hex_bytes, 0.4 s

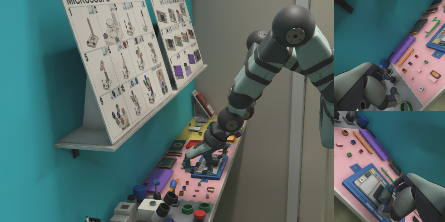R 137 553 1260, 1 100 0, -95 1 31, 11, tips 14 22 91, 15 54 92, 5 38 53, -9 35 48. L 65 504 1036, 1 100 -1, 96 -1 -29, 12, tips 14 -22 91, 14 -57 92, 5 -36 62, -8 -34 55. Base. Camera 591, -1 28 96, 100 5 0

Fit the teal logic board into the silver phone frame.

9D281389E800800800FFF8008008008008008008008008008008008007FC801801800800800DAB800800800800800800800800800800800800800800800
